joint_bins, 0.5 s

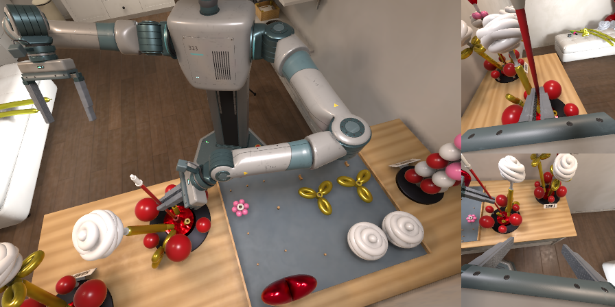R joints 123 78 -86 133 -81 91 -134, 474 -378 395, 49 9 -87, 17 -98 0, 128. L joints 86 32 -91 107 72 -34 16, 658 -70 229, 34 -75 -57, -91 -41 0, 9. Torso joints 683. Base. Camera 832 218 882, -51 -13 -85, -16 99 -6

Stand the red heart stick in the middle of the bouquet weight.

128 128 128 128 128 128 128 255 124 128 127 128 127 130 127 14 128 128 128 128
